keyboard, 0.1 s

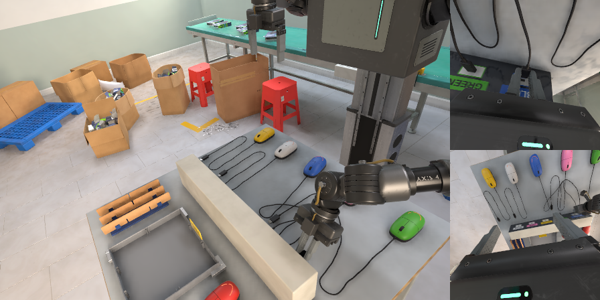R 91 248 807, 0 100 0, 55 0 -83, 110. L 121 665 408, -40 88 -27, 56 0 -83, 17. Camera 1502, -8 59 81, 99 14 0

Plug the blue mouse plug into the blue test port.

L> a1 s1 x17
